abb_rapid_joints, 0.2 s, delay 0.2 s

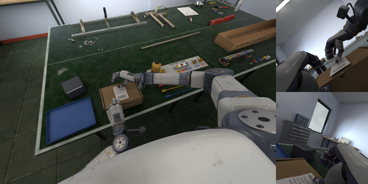R joints 52 45 -84 87 18 15 62, 586 -68 873, 21 66 -72, 63 47 62, 33, tips 15 24 124, 21 71 125, 4 72 126, -12 72 122, -27 74 109. L joints 7 16 -70 110 -71 -68 82, 434 -31 864, 75 -6 -65, -65 5 -76, 35, tips 15 -22 124, 24 -72 125, 7 -72 125, -10 -40 66, -21 -39 60. Torso joints 724. Base. Camera 115 -27 1424, 53 -22 -82, -38 -93 0
T_ROB_R: MoveAbsJ [52.5,45.1,-84.3,86.8,17.8,14.5,62.0], vmax, fine, tool0;
T_ROB_R: g_MoveTo 33.0;
T_ROB_R: Set_thumb [15.0,23.6,124.3];
T_ROB_R: Set_index [20.9,71.4,125.0];
T_ROB_R: Set_middle [4.0,71.7,125.5];
T_ROB_R: Set_ring [-12.3,71.7,121.9];
T_ROB_R: Set_little [-27.2,74.3,109.5];
T_ROB_L: MoveAbsJ [6.6,16.5,-69.7,109.8,-71.1,-67.6,81.6], vmax, fine, tool0;
T_ROB_L: g_MoveTo 35.2;
T_ROB_L: Set_thumb [15.3,-21.9,123.9];
T_ROB_L: Set_index [23.6,-72.0,125.2];
T_ROB_L: Set_middle [6.5,-72.2,125.4];
T_ROB_L: Set_ring [-9.8,-40.1,66.2];
T_ROB_L: Set_little [-21.4,-38.8,59.5];
Set_torso [723.6];
Set_base [0.0,0.0,0.0];

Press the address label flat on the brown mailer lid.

T_ROB_R: MoveAbsJ [50.6,46.1,-83.2,88.5,17.8,13.6,60.8], vmax, fine, tool0;
T_ROB_R: g_MoveTo 51.8;
T_ROB_R: Set_thumb [10.1,5.2,125.1];
T_ROB_R: Set_index [20.9,71.5,125.0];
T_ROB_R: Set_middle [3.8,71.3,125.8];
T_ROB_R: Set_ring [-12.4,71.6,121.9];
T_ROB_R: Set_little [-27.2,74.2,109.5];
T_ROB_L: MoveAbsJ [7.2,23.7,-69.1,109.5,-69.6,-62.8,87.6], vmax, fine, tool0;
T_ROB_L: g_MoveTo 35.4;
T_ROB_L: Set_thumb [15.4,-21.7,123.9];
T_ROB_L: Set_index [23.5,-72.0,125.1];
T_ROB_L: Set_middle [6.5,-72.3,125.4];
T_ROB_L: Set_ring [-9.8,-40.0,66.2];
T_ROB_L: Set_little [-21.3,-38.8,59.6];
